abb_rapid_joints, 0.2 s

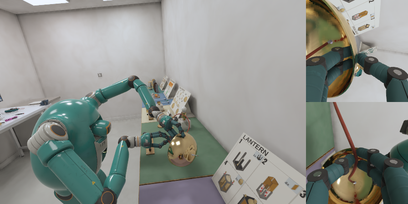R joints 50 36 -61 125 -30 -83 74, 519 -61 199, 99 9 -9, 9 4 100, 1, tips 0 -11 147, 12 7 148, -12 7 148. L joints 119 35 -115 92 -31 -20 -30, 592 -145 263, 54 -78 -30, 16 -26 95, 0, tips 0 7 143, 12 -10 146, -12 -11 146. Torso joints 474. Base. Camera 453 -738 643, 1 95 -30, 99 -5 -10
T_ROB_R: MoveAbsJ [49.7,36.1,-60.7,125.4,-30.0,-82.8,74.2], vmax, fine, tool0;
T_ROB_R: g_MoveTo 0.9;
T_ROB_R: Set_thumb [0.0,-11.1,147.2];
T_ROB_R: Set_index [11.5,6.8,147.9];
T_ROB_R: Set_middle [-11.5,6.9,148.5];
T_ROB_L: MoveAbsJ [118.6,34.6,-115.3,91.8,-30.6,-20.2,-29.7], vmax, fine, tool0;
T_ROB_L: g_MoveTo 0.2;
T_ROB_L: Set_thumb [0.0,6.7,143.1];
T_ROB_L: Set_index [11.5,-10.0,146.0];
T_ROB_L: Set_middle [-11.5,-11.1,146.0];
Set_torso [473.7];
Set_base [0.0,0.0,0.0];

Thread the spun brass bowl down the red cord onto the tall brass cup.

T_ROB_R: g_MoveTo 0.0;
T_ROB_R: Set_thumb [0.0,-0.4,142.5];
T_ROB_R: Set_index [11.5,-1.3,144.5];
T_ROB_R: Set_middle [-11.5,-2.5,145.0];
T_ROB_L: MoveAbsJ [118.5,34.6,-115.2,91.7,-30.7,-20.2,-29.7], vmax, fine, tool0;
T_ROB_L: g_MoveTo 0.0;
T_ROB_L: Set_thumb [0.0,-0.7,139.2];
T_ROB_L: Set_index [11.5,-3.5,143.6];
T_ROB_L: Set_middle [-11.5,-6.1,144.3];
